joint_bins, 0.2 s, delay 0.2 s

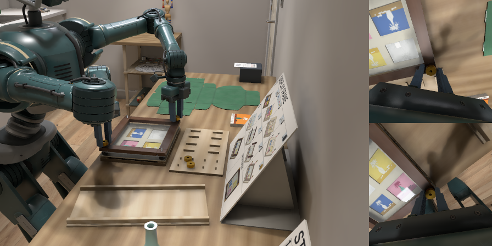R joints 91 25 -98 139 -96 84 142, 235 -61 65, 0 0 -100, -46 -89 0, 23. L joints 105 43 -114 112 -85 74 -141, 419 172 66, 0 0 -100, 45 89 0, 31. Torso joints 329. Base. Camera 660 -1060 588, -16 90 -40, 99 17 0

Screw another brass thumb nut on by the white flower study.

129 127 127 128 128 127 44 89 128 128 129 128 128 128 213 71 128 128 128 128
